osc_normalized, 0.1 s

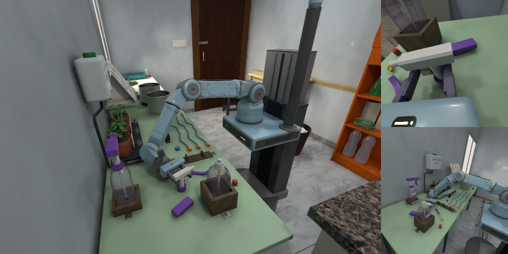R 611 345 43, -34 91 -21, 94 35 -1, 48. Camera 715 845 523, -28 -85 -45, -94 33 -4

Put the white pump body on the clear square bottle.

[0.000, 0.000, 0.000, 0.000, 0.000, 0.000, -0.34]
